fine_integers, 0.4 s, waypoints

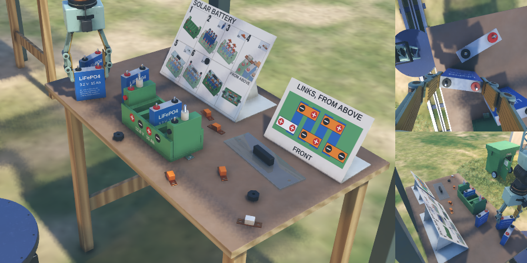R 456 -171 898, 0 0 -100, 94 -33 1, 99. Base. Camera -320 -1713 1787, 53 65 -55, 79 -61 3
45566,-17065,89781,25624,18098,40,9929,0,0,0

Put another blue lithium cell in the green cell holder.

45582,-17071,89772,25646,18102,18,8950,3,-14,-1
